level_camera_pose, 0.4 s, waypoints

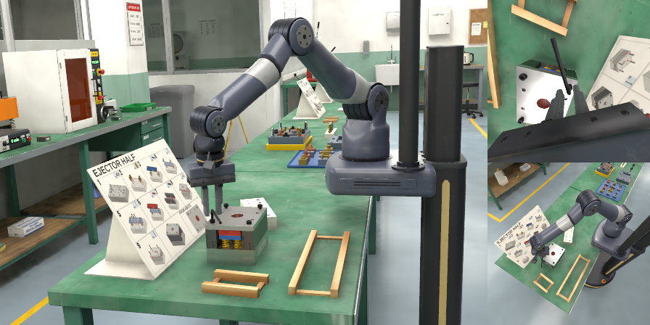R -97 395 1314, -2 100 9, -95 1 -31, 20. Base. Camera 531, -1 21 98, 100 5 0
R476599579498600509405501469020 B500500500

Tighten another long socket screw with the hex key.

R476599579498600509405501469012
